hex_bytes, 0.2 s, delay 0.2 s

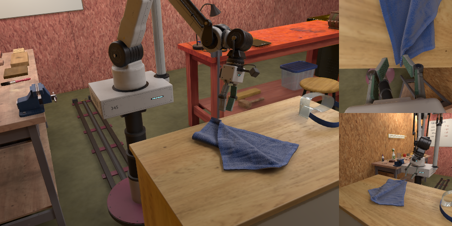R 177 477 1006, -23 93 -27, -65 -36 -67, 36. Camera 1559, -3 43 90, 100 7 0

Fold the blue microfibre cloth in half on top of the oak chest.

95495A8718B87C9998B0D
